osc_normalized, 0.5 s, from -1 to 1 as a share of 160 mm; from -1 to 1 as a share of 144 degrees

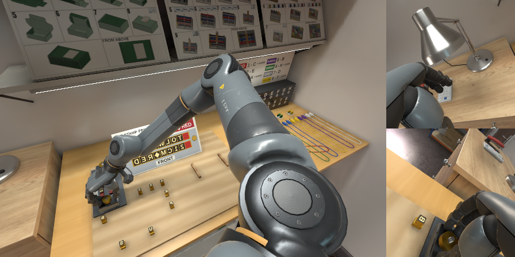R 546 -140 934, 0 0 -100, 52 85 0, 34, tips 16 22 123, 26 72 124, 6 71 124, -13 41 64. L 569 209 1302, 0 0 -100, -100 0 0, 96, tips 17 13 122, 29 -106 123, 6 -107 125, -18 -107 121. Base. Head -51 38. Camera 105 -67 1494, 50 -62 -61, -78 -63 0

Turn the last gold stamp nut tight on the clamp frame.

[-0.002, 0.004, 0.118, 0.000, 0.000, 0.003, 0.04, 0.003, -0.054, 0.000, 0.007, 0.053, 0.002, 0.000, 0.053, -0.003, 0.000, 0.000, 0.000, 0.000, -0.002, 0.000, 0.000, 0.000, 0.000, -1.00, 0.000, 0.000, 0.000, 0.000, 0.000, 0.000, 0.000, 0.000, 0.000, 0.000, 0.000, 0.000, 0.000, 0.000, 0.000, 0.000, 0.000]
